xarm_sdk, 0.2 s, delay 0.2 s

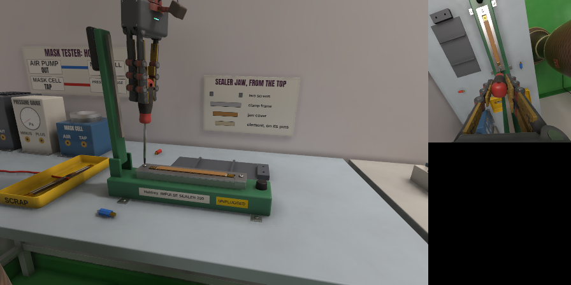R 504 -179 252, 2 7 -100, -89 45 1, 31. Base. Camera -34 -313 296, 96 -4 -29, -4 -100 3
arm.set_servo_cartesian([503.5, -179.3, 252.2, 179.4, 4.2, -116.9])
arm.set_gripper_position(200)
base.move(0.0, 0.0, 0.0)

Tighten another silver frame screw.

arm.set_servo_cartesian([502.3, -177.1, 252.6, 182.9, 3.1, -66.5])
arm.set_gripper_position(0)
